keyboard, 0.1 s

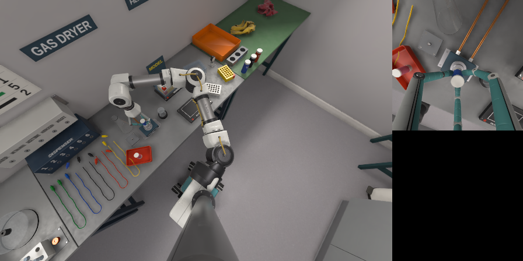R -340 778 354, 0 100 0, 69 0 73, 24, tips 0 -19 199, 16 9 199, -16 9 199. Camera 891, 0 93 36, 100 0 0

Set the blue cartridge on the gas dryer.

> f1 x15
